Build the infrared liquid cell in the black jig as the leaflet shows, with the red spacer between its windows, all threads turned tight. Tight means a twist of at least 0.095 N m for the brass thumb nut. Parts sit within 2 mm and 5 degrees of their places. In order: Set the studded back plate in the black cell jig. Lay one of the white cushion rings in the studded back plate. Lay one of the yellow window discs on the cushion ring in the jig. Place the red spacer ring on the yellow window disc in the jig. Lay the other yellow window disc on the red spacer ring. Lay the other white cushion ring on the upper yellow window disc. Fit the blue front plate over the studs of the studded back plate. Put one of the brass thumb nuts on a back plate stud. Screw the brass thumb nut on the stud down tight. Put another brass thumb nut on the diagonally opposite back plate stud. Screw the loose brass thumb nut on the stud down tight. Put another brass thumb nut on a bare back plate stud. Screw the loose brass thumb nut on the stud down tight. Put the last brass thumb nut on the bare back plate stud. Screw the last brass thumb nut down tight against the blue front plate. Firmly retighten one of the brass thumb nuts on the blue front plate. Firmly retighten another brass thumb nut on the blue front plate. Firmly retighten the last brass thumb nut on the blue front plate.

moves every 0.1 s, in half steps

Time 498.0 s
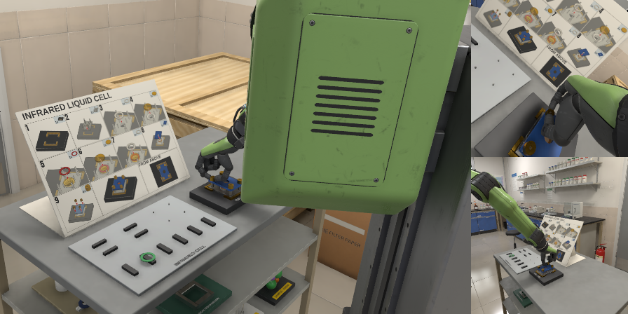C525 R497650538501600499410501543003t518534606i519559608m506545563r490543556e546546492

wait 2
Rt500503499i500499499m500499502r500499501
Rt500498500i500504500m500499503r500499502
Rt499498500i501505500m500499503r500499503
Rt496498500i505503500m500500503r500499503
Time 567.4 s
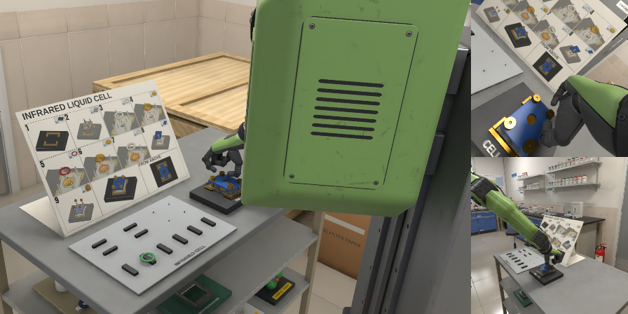C525 R503650546498600503408497538018t517524607i517570608m507544572r490541564e547551491

hold
hold
hold
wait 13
R501498496500494500500
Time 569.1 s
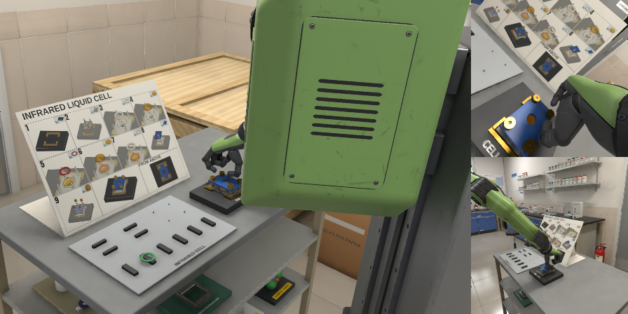C525 R503649546498600503407497538019t517523606i517570608m507544574r490540566e547551491

R501496496500490500500
hold
hold
R500500498
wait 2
R500498500
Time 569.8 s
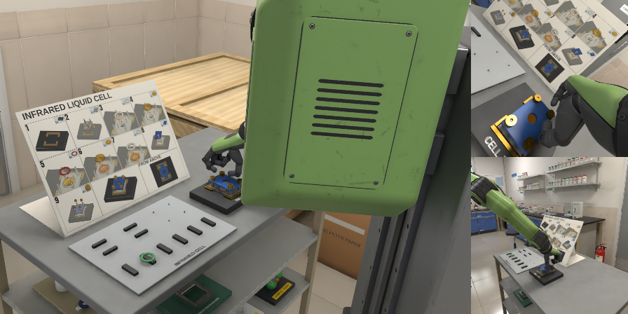C525 R503649545498600503406497534019t517523606i517570608m507544574r490540566e547550491

R500488500e500490500
R500474500e500474500
R500464498e500464500
R500464498e500464500
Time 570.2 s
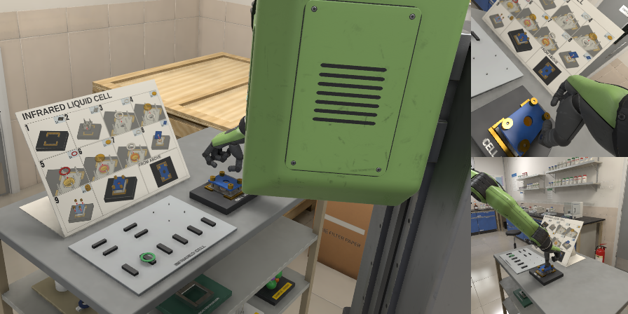C525 R503644545498600503406497534019t517523606i517570608m507544574r490540566e547546491

R500476498e500476500
hold
hold
hold
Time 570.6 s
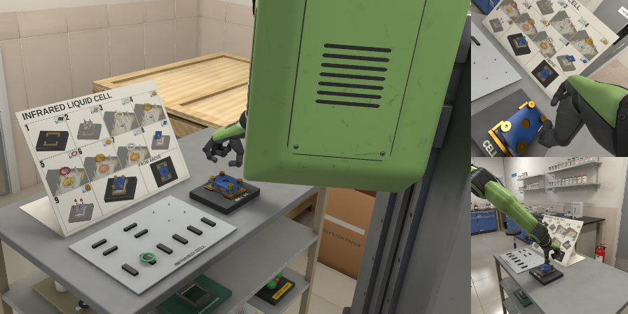C525 R503641545498600503406497534019t517523606i517570608m507544574r490540566e547543491

hold
hold
Rt500500501i500501502
Rt500495509i498508510
Rt502482516i498521516
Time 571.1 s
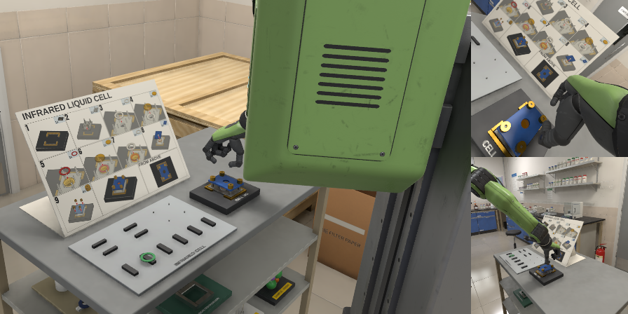C525 R503641545498600503406497534024t517521612i516575615m507544574r490540566e547543491

Rt499472516i498528513
Rt500471508i500523506
Rt498482501
Rt498492499i501506499
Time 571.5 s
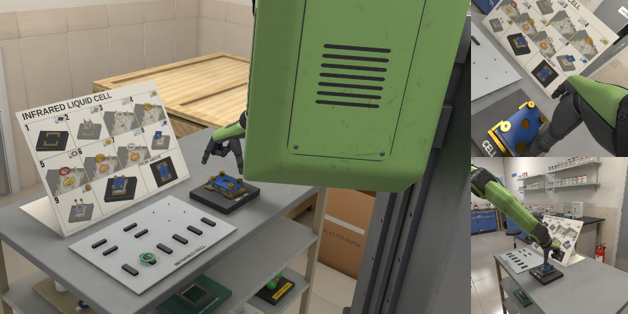C525 R503641545498600503406497534069t517489624i515604624m507544574r490540566e547543491

Rt498497499i500503499
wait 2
Rt500508501i500492501
Rt500516501i500488501
Rt500515501i500488501
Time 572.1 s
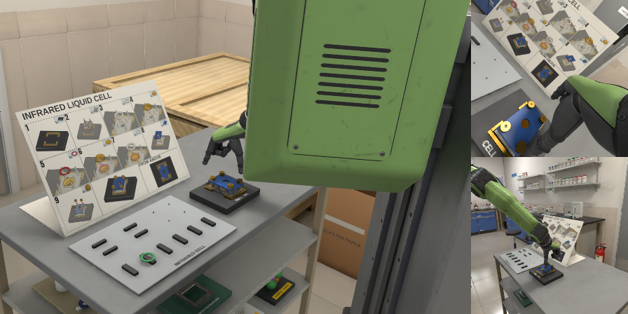C525 R503641545498600503406497534060t515496624i515597626m507544574r490540566e547543491

Rt500512500i500493499
Rt500513500i500491499
Rt500514500i500489500
Rt500513500i500488500
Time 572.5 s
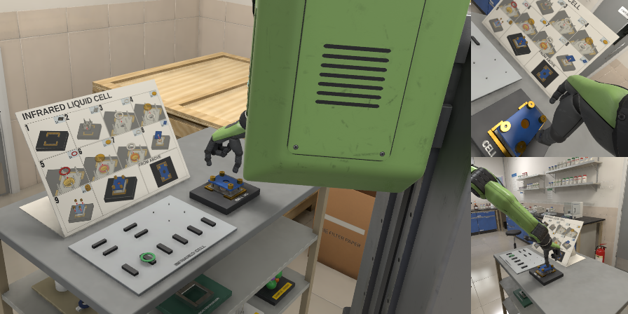C525 R503641545498600503406497534037t515513625i515585625m507544574r490540566e547543491

Rt500510500i500488500
Rt500508500i500488500
Rt500508500i500488500
Rt500501499i500496499
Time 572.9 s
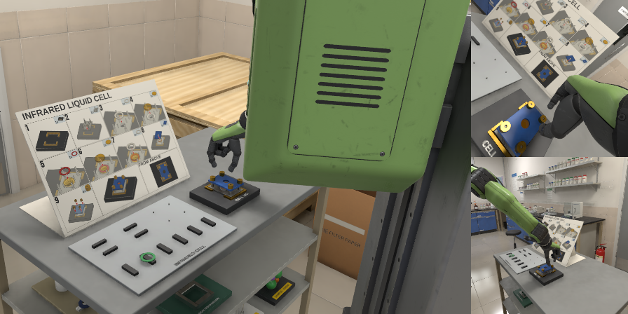C525 R503641545498600503406497534018t515524625i515570626m507544574r490540566e547543491

Rt501513497i502487497m500500498r500500498
Rt500501500i500499500m499500500r500500501
Rt500510498i501490498m500500499r500500499
Rt499497501i499503501m500500502r500500501
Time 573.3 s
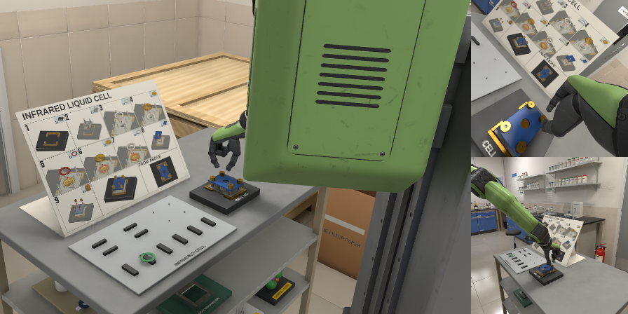C525 R503641545498600503406497534008t516530623i516563624m506544573r490540565e547543491

Rt500505499i500495499m501500500
Rt500495501i499505501m500500501
Rt500504499i500496499m500500499r500500499
Rt499496501i499504501m499500501r500500501
hold
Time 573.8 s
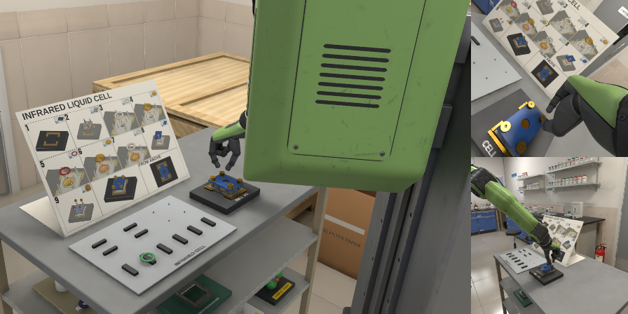C525 R503641545498600503406497534005t515532623i516561624m507544574r490540565e547543491

Rt500496501r500500501
hold
hold
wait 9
R500502500500504500500
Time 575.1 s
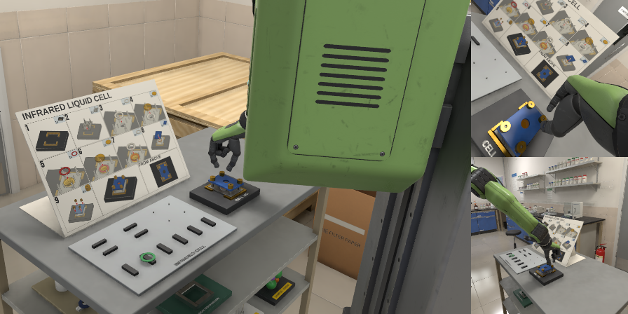C525 R503641545498600503406497534011t515528624i515565625m506544575r490540566e547543491

R500504502498510500500
R500506502498516500500
R500506502498520498500
R500504500498516498500
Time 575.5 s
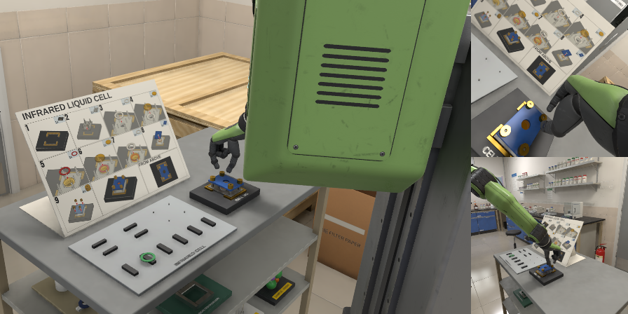C525 R503643546499600502411498545011t515528624i515565625m506544575r490540566e547543491

R498500500
hold
hold
R500504500
R500512500e500514498
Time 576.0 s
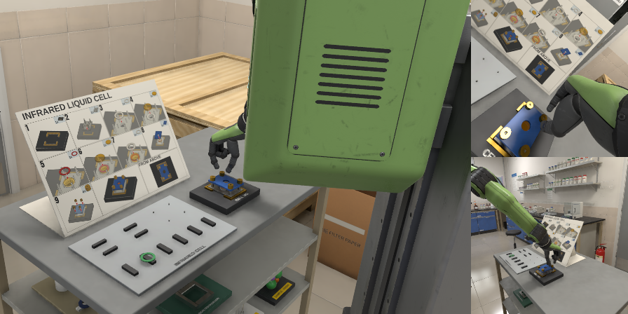C525 R503643546499600502411499547011t515528624i515565625m506544575r490540566e547543491

R500520500e500520498
R500516500e500518500
hold
hold
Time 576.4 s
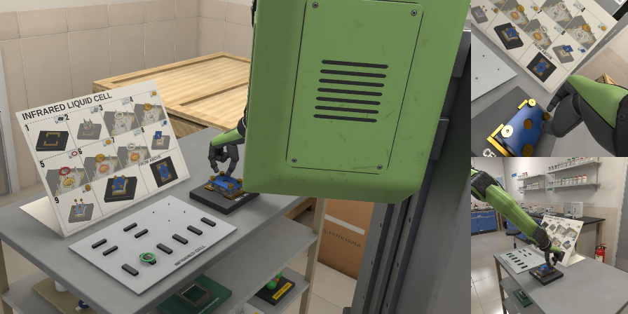C525 R503646546499600502411499547011t515528624i515565625m506544575r490540566e547546491

hold
R500504498t500502500i500499500
Rt500507499i501495499m500500498r500500498
Rt501511498i502491498m500500497r500500497
R500504500500500502500t501511497i501490497m500500497r500500497
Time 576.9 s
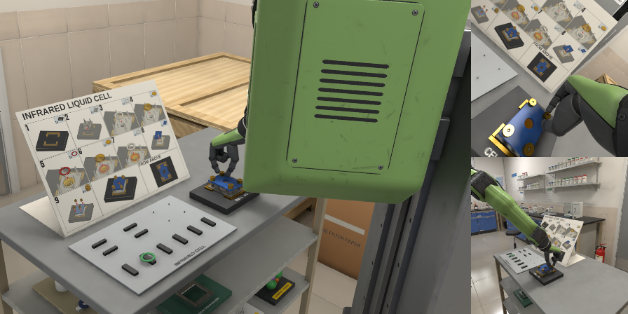C525 R503646545499600502412498547004t515533623i516561624m506544573r490541565e547546491

Rt500496501i499504501m500500501r500500502
Rt499494502
Rt500497501i500502501r500500502
R500504500t501505499i501493498m500500499r500500499
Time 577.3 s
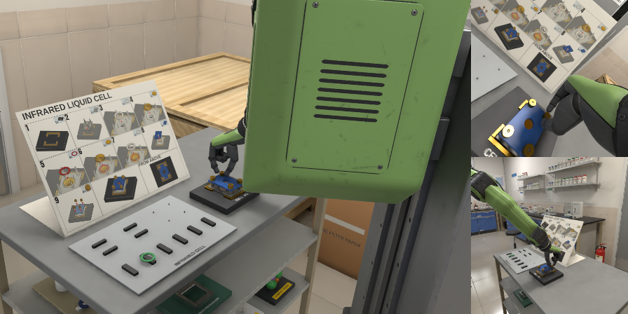C525 R503646545499600502412498547006t515533624i515564625m506544574r490540566e547546491

Rt501512496i502486495m500500497r500500497
Rt501514496i502485495m500500497r500500497
Rt501513496m500500497r500500497
Rm500500497r500500497
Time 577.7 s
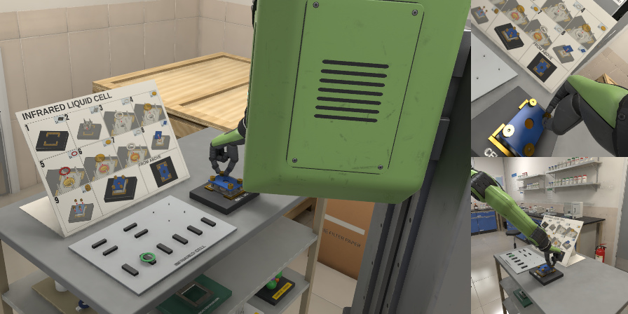C525 R503646545499600502412498547001t515535623i516559624m506544571r490540563e547546491

Rt502513496m500500497r500500497
Rm500500497r500500497
Rm500500497r500501497
hold
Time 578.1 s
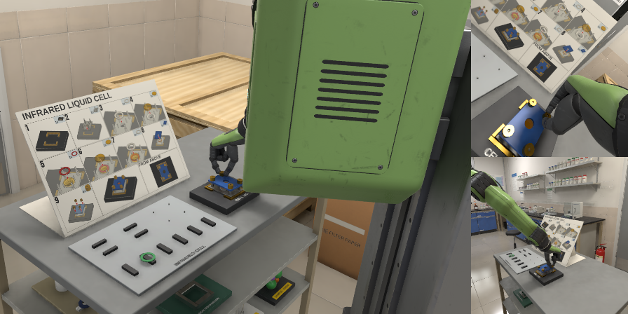C525 R503646545499600502412498547001t515535623i516559624m506544567r490541559e547546491

Rm500500497r500501498
hold
Rm500501497r500501498
hold
hold
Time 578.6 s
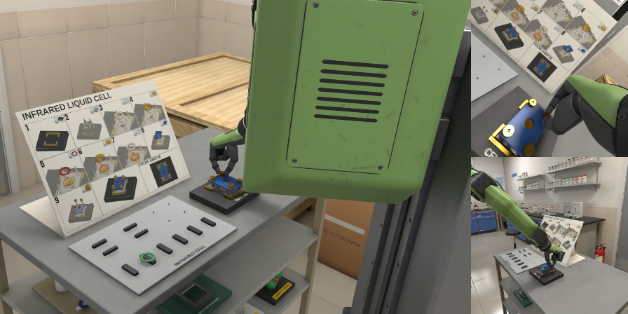C525 R503646545499600502412498547002t515535623i516559624m506545563r490542556e547546491

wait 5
Rt501509497i501491497m500500501r500500501
Rt500496500i500504500m500500502r500499502
Rt498495500i501505500m500500503r500499503
Rt494497500i505503500m500500503
Rt490500500i509499500r500500502
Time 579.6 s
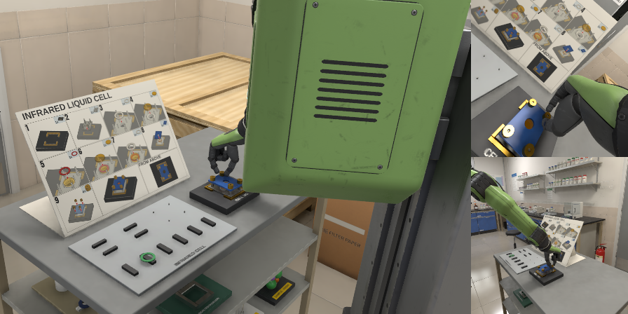C525 R503646545499600502412498547006t514533623i517563624m506545566r490542559e547546491

Rt488503501i510495500m500500502
Rt491505501i507494500r500500502
Rt500508500i501491499m500500502
Rt509513498i495487496
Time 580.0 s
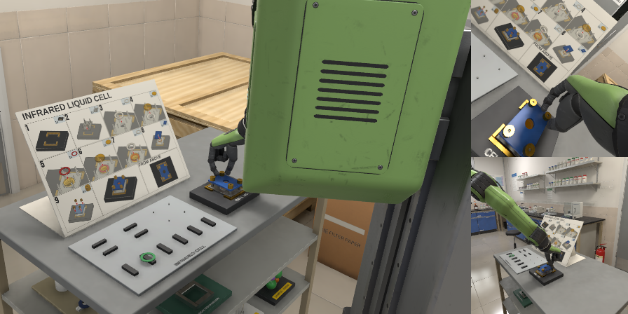C525 R503646545498600502412498547000t504538624i527557624m506545568r490542561e547546491

Rt513516496i493483494
Rt514510498i495490496
Rt514510497r500500501
Rt514511496
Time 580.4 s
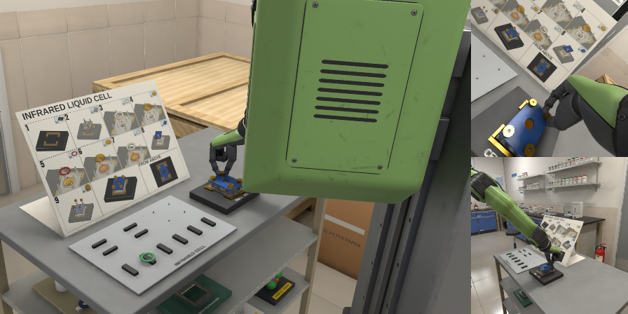C525 R503646545498600502412498547000t506539624i523554624m506545569r490542561e547546491

Rt514513495i496489494m500500501
Rt514514494i496488494
Rt515515494
Rt516516493
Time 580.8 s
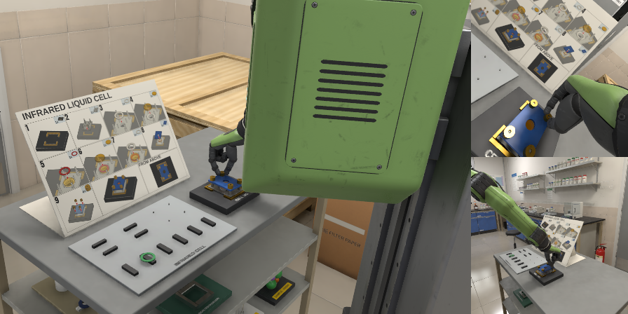C525 R502646545498600502411498546000t504537622i520554623m506545569r490542562e547547491

hold
Rt517517494
Rt512497501i496506501
Rt512494501i496509501
Rt512494501i496509501
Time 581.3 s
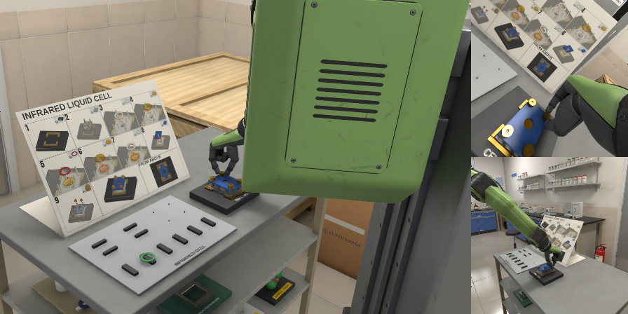C525 R503646546499600502411498546004t509534622i516561624m506545569r490542562e548547491

Rt504496501i501504500
Rt497500501i507500500
Rt492504501i511497500
Rt491506500i510495500
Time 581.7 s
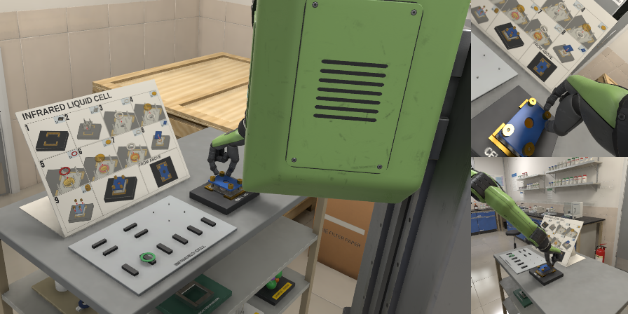C525 R503647545498600502412498547005t506533624i524561624m506545569r490542562e548547491

Rt497508499i504493499
Rt506512498i497488497
Rt513515497i493482494
Rt515510498i493485495
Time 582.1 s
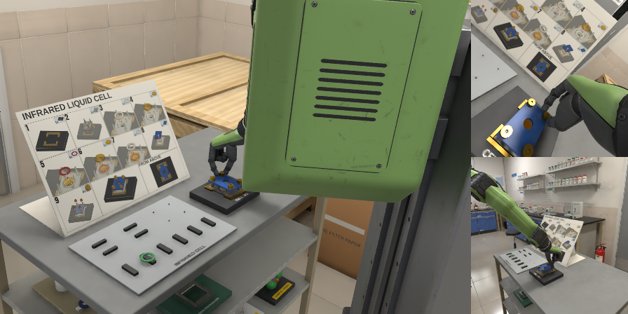C525 R503647546498600502412498547000t507540623i525557625m506545569r490542562e547546491

hold
hold
Rt512511496
Rt512512495i497486494
Rt512513494i497485493
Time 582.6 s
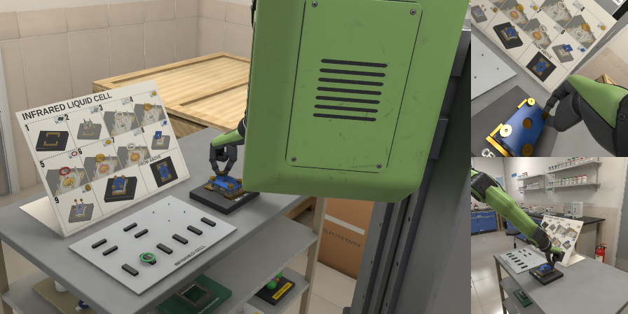C525 R503647546498600502412498547000t508540623i520557625m506545569r490542562e547546491

hold
Rt512514494
hold
Rt508512495
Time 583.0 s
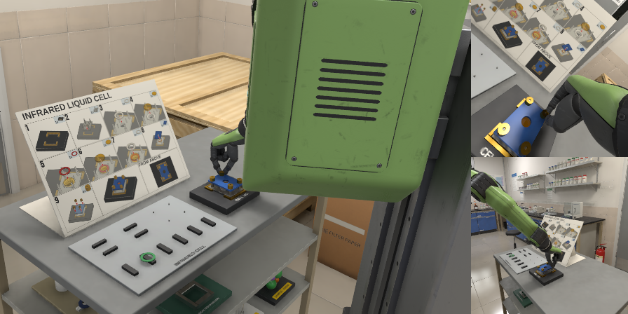C525 R503646547499600502412498547000t511542622i517556624m506545569r490542562e547546491

Rt505504498i501493497
Rt505493501i499503500
Rt505489502i499508501
R497500491
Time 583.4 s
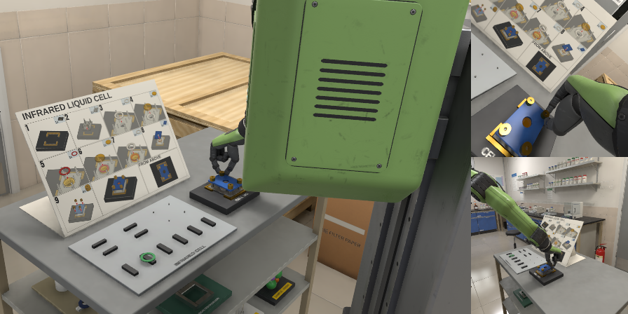C525 R503647546499600502412498547004t511534622i516561624m506545569r490542562e548546491

Rt504494501i499504500
Ri500501500
hold
Rt501500500
Rt503499502i499500501m500499503r500499502
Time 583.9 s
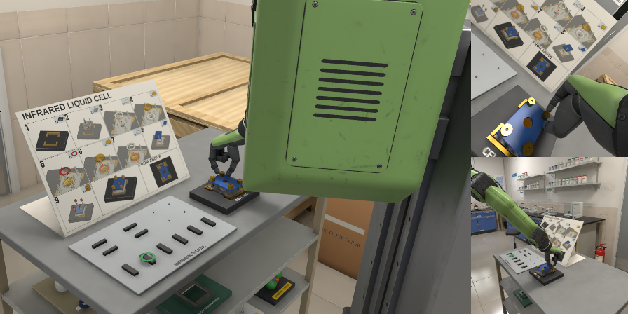C525 R503647546499600502412498547009t510531623i516564625m506545570r490542562e548546491

Rt504499502m500499504r500499504
Rt506499502m500499504r500499504
R498498498t507499501
R499496496498500498500t508499501
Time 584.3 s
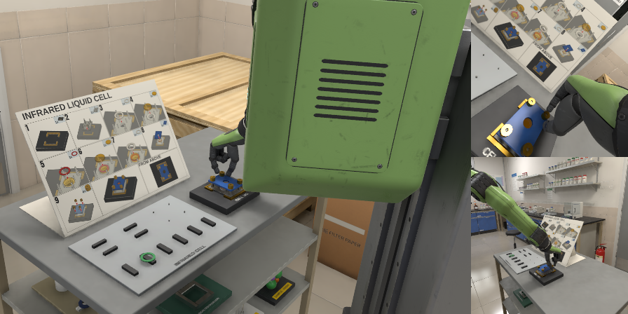C525 R503646546499600502412498547009t511530624i515564626m507544574r490540566e547546491

Rt508499501
R497496495498500500500t509500501
Rt509500500
Rt510500500
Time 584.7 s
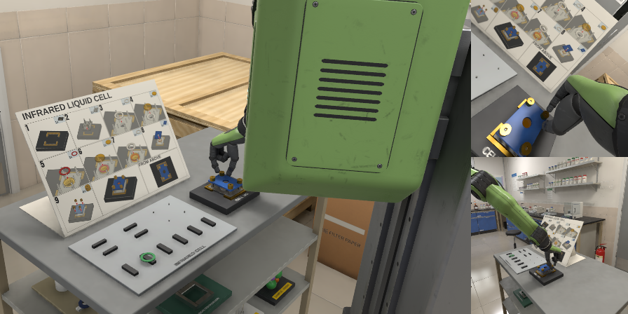C525 R503646546500600502411499546009t512530625i515564626m507544574r490540566e547545491

hold
R497496493t510500500
R497492493496500499500t511500500
hold
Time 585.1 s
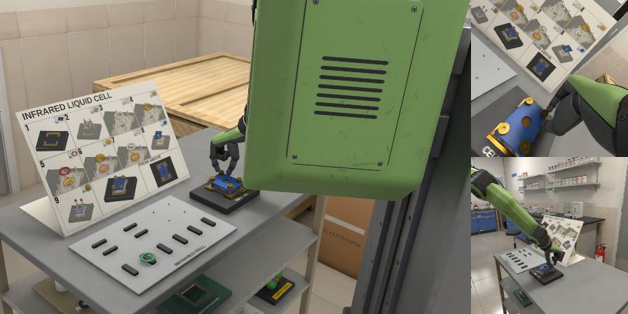C525 R504645546500600501411500546008t514530624i515564626m507544574r490540566e547544491

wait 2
R495500495
Rt509500500
R495502495
R497506495502500502500t509500500
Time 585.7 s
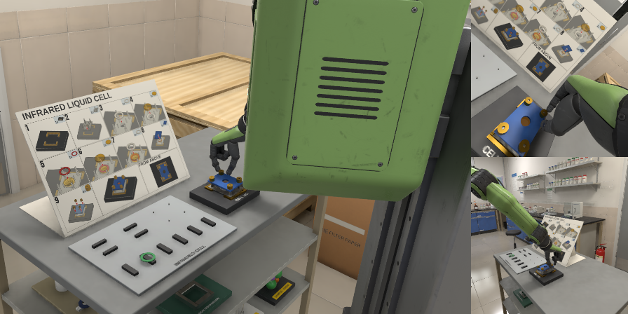C525 R504645546500600501411500546009t515530624i515564626m507544574r490540566e547544492

R498508498
R500506500501502504500
R502504500502502502500
R502502502502502502500t508501500
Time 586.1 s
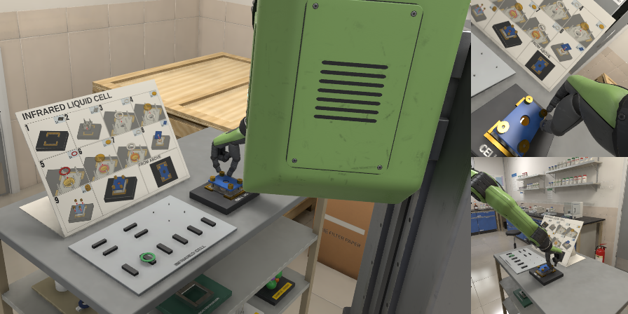C525 R504646547499600502412498547009t517529624i515564626m507544574r490540566e547546491

R502500500
hold
Rt504501500
Rt503501500
Rt502500500i500501500
R498498498t501497500i500504500
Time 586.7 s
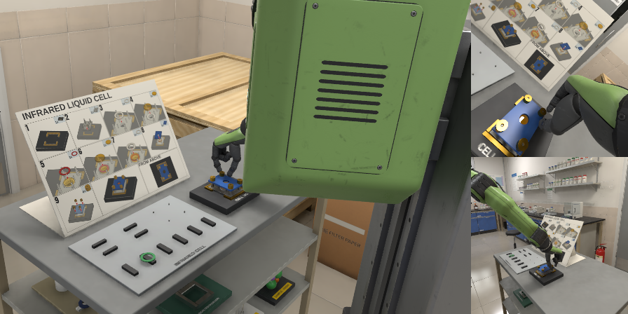C525 R505646548498600503412497547009t519530625i515564626m507544574r490540566e548547491

R500498500t501496500
R504498503t500496500
R505498505502500500500t499497500i500501500
Rt497499500
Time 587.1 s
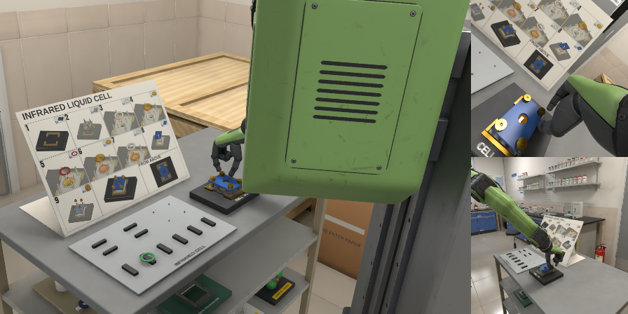C525 R505646548498600503412497547015t519526625i515567626m507544574r490540566e548547490

Rt497500500
Rt497501500
hold
hold
R500496498
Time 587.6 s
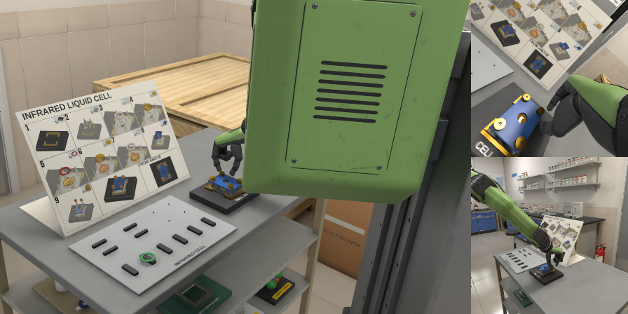C525 R505646548498600503412497547014t515526625i515567626m507544574r490540566e548547490

R500492498498500500500
R495492495496500497500
R491496490496498497500
R488498488496498497500
